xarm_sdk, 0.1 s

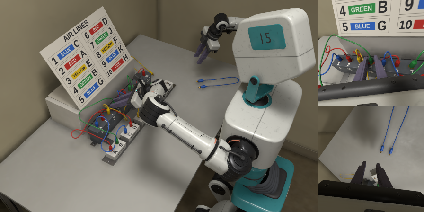R 455 -395 156, 34 0 -94, -67 70 -25, 36. L 668 60 112, 79 22 -57, 27 -96 0, 23. Base. Camera -19 857 1173, 34 -60 -72, -87 -50 1
right.set_servo_cartesian([454.8, -395.2, 156.4, -165.3, 14.0, -132.4])
right.set_gripper_position(240)
left.set_servo_cartesian([668.1, 59.9, 112.4, 180.0, -55.1, 15.4])
left.set_gripper_position(156)
base.move(0.0, 0.0, 0.0)

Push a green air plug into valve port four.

left.set_servo_cartesian([669.0, 59.4, 112.4, 180.0, -55.1, 15.4])
left.set_gripper_position(3)
